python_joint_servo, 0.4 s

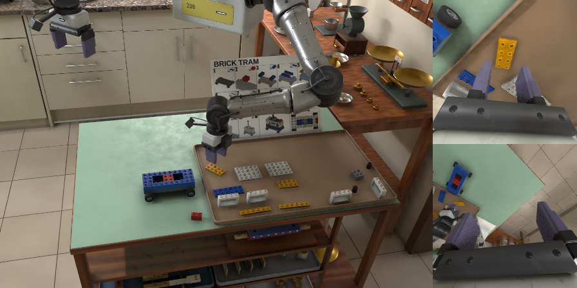R joints 99 28 -88 82 97 -98 54, 593 -140 437, 0 0 -100, 0 -100 0, 94. L joints 50 49 -83 110 57 -78 -36, 412 224 74, 0 0 -100, -99 17 0, 41. Torso joints 469. Base. Camera 1385 711 958, -71 -36 -61, -47 88 4
right.servo_j([1.733, 0.491, -1.535, 1.430, 1.697, -1.702, 0.950])
right.gripper.move(0.094)
left.servo_j([0.868, 0.847, -1.449, 1.924, 0.989, -1.353, -0.631])
left.gripper.move(0.041)
torso.move(0.469)
base.move(0.000, 0.000, 0.000)

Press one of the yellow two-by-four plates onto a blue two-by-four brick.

left.servo_j([0.858, 0.838, -1.453, 1.909, 0.978, -1.343, -0.629])
